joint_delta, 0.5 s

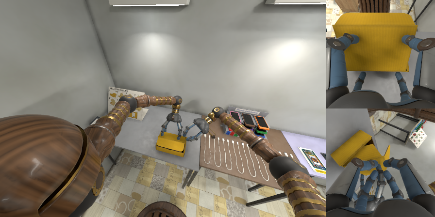R joints 22 62 -84 69 117 -90 -75, 601 70 1001, -63 54 -56, -17 61 78, 29, tips 0 -24 179, 24 0 179, 0 25 179, -24 0 179. L joints 32 74 -104 66 109 -100 0, 622 199 931, -64 -11 -76, -65 61 46, 159, tips 0 90 179, 90 0 179, 0 -89 179, -90 0 179. Torso joints 449. Base. Head 25 42. Camera 116 37 1700, 67 31 -67, 42 -91 0

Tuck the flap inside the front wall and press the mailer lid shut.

R617476455692434654761481t500512500i489500500m500491500r511500500 L500500500501499501501501t500500500i500500500m500500500r500500500 B500500500
